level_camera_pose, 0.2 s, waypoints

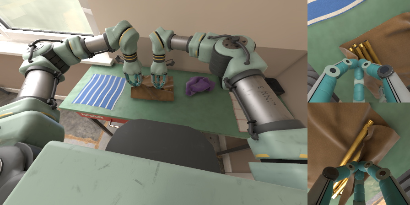R 28 449 417, 1 97 -23, 3 -23 -97, 0, tips 0 -8 148, 6 3 149, -4 4 149. L -99 414 406, 0 100 -1, 6 1 100, 0, tips 0 7 148, 7 -5 148, -8 -4 148. Base. Head 10 56. Camera 1247, 0 83 56, 100 0 0
R507612354501597477503477403000t500500500i500500500m500500500 L475603351500600499506501600000t500500500i500500500m500500500 B500500500 E500500

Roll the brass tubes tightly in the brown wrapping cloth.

R507611354500598479501479402052t500533476i461478460m539477460 L475603351500600499506500600049t500466475i461524461m538521463
